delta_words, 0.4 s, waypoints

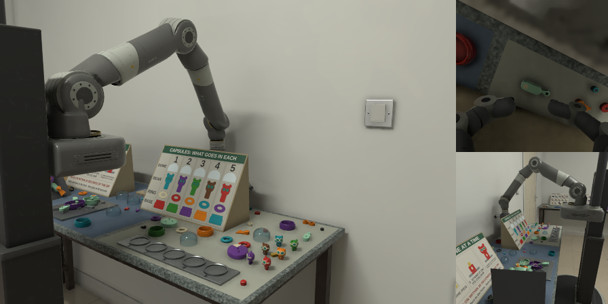R -35 375 1437, 3 100 -2, 97 -4 -26, 43, tips 0 -34 158, 30 124 157, 0 32 161, -30 125 157. Base. Camera 441, 0 15 99, 100 -1 0

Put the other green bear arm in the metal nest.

R right 1 down 50 near 1 cw 8 close 1t500500500i500500500m500500500 B500500500
